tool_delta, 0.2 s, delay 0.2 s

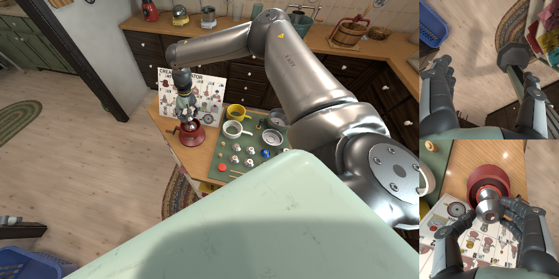R -109 556 501, -1 100 -1, -93 -1 -36, 50, tips 0 -33 145, 23 27 146, 0 35 147, -23 27 146. L -525 376 -22, 0 100 0, 88 0 48, 126, tips 0 76 145, 23 -74 147, 0 -74 147, -23 -74 147. Base. Head -29 57. Camera 740, 0 84 54, 100 0 0

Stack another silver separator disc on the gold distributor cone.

R500498540499501500485t500506499i500499500m500492499r500500500 L500500500500500500500 B500500500
